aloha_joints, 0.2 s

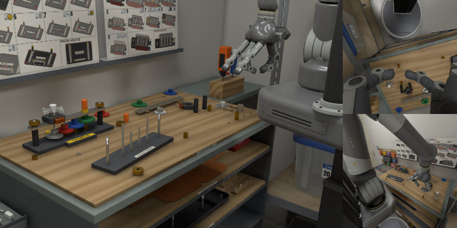R joints 84 -4 63 136 -5 55 -129, 378 -93 1085, 0 7 -100, 6 100 7, 23, tips 0 -24 158, 30 125 157, 0 22 160, -30 125 157. Torso joints 835. Base. Camera -515 957 1375, 75 -58 -32, -60 -80 4
[1.459, -0.066, 1.093, 2.377, -0.085, 0.962, -2.256, 0.15, 0.000, -0.024, 0.158, 0.030, 0.125, 0.157, 0.000, 0.022, 0.160, -0.030, 0.125, 0.157, 0.835, 0.000, 0.000, 0.000]

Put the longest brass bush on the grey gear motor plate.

[1.460, -0.065, 1.093, 2.377, -0.085, 0.962, -2.255, 0.15, 0.000, -0.024, 0.157, 0.030, 0.125, 0.157, 0.000, 0.022, 0.160, -0.030, 0.125, 0.157, 0.835, 0.000, 0.000, 0.113]
